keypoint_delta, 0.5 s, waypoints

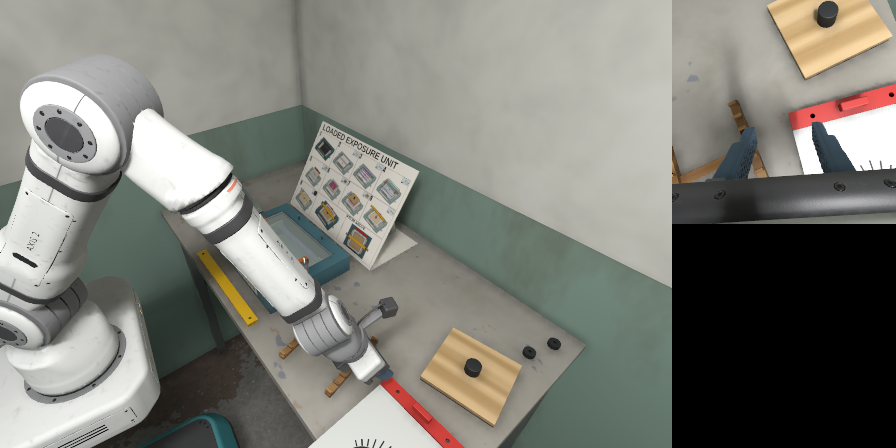R 69 632 401, 42 86 29, 50 5 -86, 56. Base. Camera 735, -1 61 79, 100 1 0

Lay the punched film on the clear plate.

R557538408510479524532471539 B500500500
